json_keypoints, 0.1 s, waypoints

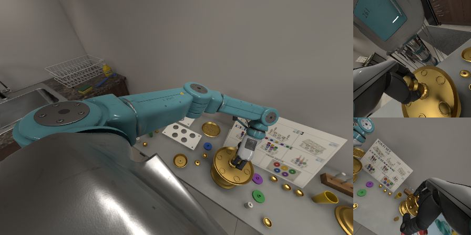R 406 -350 413, 0 0 -100, 98 20 0, 34, tips 15 13 110, 15 81 111, 6 43 75. L 424 41 184, 0 -1 -100, 93 36 -1, 20, tips 16 -29 124, 24 -62 125, 6 -64 125. Base. Head 48 47. Camera 81 59 696, 46 50 -73, 74 -67 0
{"right": {"points": [406.1, -349.7, 533.0, 379.5, -355.1, 413.0, 432.8, -344.2, 413.0], "thumb": [15.4, 12.8, 110.5], "index": [15.3, 80.8, 111.1], "middle": [6.3, 43.4, 74.7]}, "left": {"points": [424.3, 42.6, 304.1, 442.6, 48.3, 184.0, 405.7, 34.1, 184.2], "thumb": [16.1, -28.7, 124.0], "index": [23.9, -62.2, 125.2], "middle": [5.8, -64.2, 124.8]}, "base": [0.0, 0.0, 0.000], "head": [0.831, 0.820]}

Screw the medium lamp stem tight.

{"right": {"points": [405.8, -349.8, 532.5, 379.0, -355.1, 412.4, 432.7, -344.0, 412.5], "thumb": [15.3, 12.3, 109.7], "index": [15.3, 81.3, 111.6], "middle": [6.3, 43.3, 75.2]}, "left": {"points": [423.2, 41.5, 304.5, 435.6, 43.3, 184.5, 410.9, 39.6, 184.5], "thumb": [16.4, -43.6, 119.3], "index": [23.0, -54.9, 122.6], "middle": [5.7, -57.2, 121.9]}, "base": [0.0, -0.5, 0.000], "head": [0.822, 0.823]}
